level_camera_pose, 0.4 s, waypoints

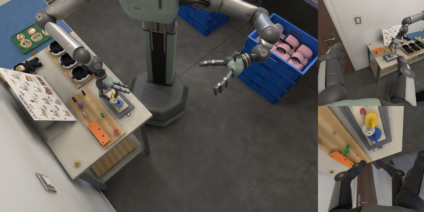R -287 1230 631, 21 91 -34, 93 -8 36, 22, tips 0 -20 145, 23 102 130, 0 19 147, -23 99 132. L 206 904 560, -91 25 -33, -32 10 94, 126, tips 0 76 145, 23 -74 147, 0 -74 147, -23 -74 147. Base. Camera 2175, -1 91 42, 100 1 0
R428807408521591466593492536022t500500500i500500500m500500500r500500500 L551726390409525467468510594126t500500500i500500500m500500500r500500500 B500500500

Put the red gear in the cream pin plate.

R432818369519591462593496537023r500504496 L552726390409525467468510594126
